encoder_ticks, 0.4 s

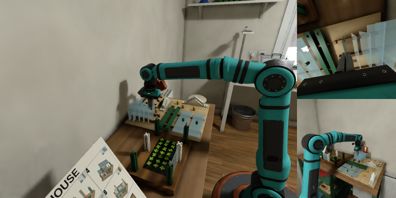R joints 11 7 93 0 80 84, 719 -122 95, 0 0 -100, 100 -9 -1, 2. Camera 423 697 620, 31 -83 -47, -94 -33 -4
2168,2130,3105,2049,2958,3009,2

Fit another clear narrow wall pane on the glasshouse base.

2161,2125,3069,2049,2999,3016,0
